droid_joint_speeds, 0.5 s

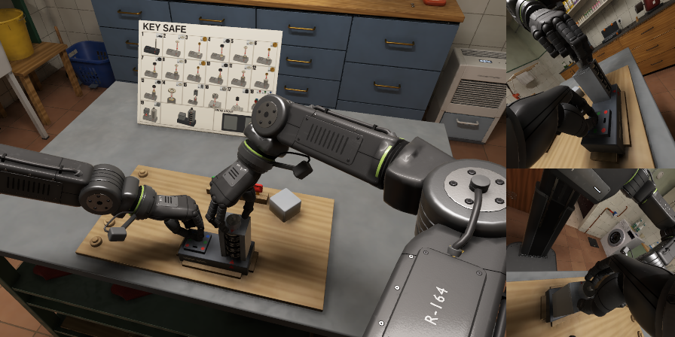R joints 98 29 -102 88 135 -76 -86, 452 -43 143, 0 1 -100, -72 69 1, 32, tips 12 17 104, 20 62 105, 5 61 105, -8 33 55, -18 33 50. L joints 95 47 -120 115 86 -11 7, 453 42 58, -2 -32 -95, -48 84 -27, 0, tips 12 -41 101, 16 -46 105, 5 -38 53, -9 -36 47, -18 -35 43. Torso joints 723. Base. Camera 82 -174 638, 70 18 -69, 24 -97 -1

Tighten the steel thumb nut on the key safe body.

[0.05, 0.16, -0.05, 0.23, -0.08, 0.37, 0.48, 0.74, 0.003, 0.008, 0.000, 0.000, -0.009, 0.000, 0.000, -0.009, 0.001, 0.000, 0.000, 0.000, 0.000, 0.000, 0.000, 0.00, 0.00, 0.00, 0.00, 0.00, 0.00, 0.00, 1.00, 0.000, 0.000, 0.000, 0.000, 0.000, 0.000, 0.000, 0.000, 0.000, 0.000, 0.000, 0.000, 0.000, 0.000, 0.000, 0.000, 0.000, 0.000, 0.000]
